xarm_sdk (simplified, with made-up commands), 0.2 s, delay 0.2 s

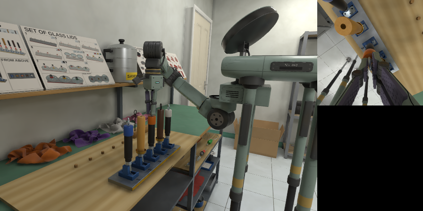R 453 307 248, 0 0 -100, 84 -55 0, 7. Base. Camera 51 986 427, 47 -86 -19, -87 -48 3
arm.set_servo_cartesian([452.5, 307.3, 248.5, -179.9, 0.1, 56.6])
arm.set_gripper_position(53)
base.move(0.0, 0.0, 0.0)

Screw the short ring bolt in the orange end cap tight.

arm.set_servo_cartesian([452.6, 307.5, 247.5, -179.9, 0.1, 5.8])
arm.set_gripper_position(61)
base.move(0.1, -0.1, 0.0)
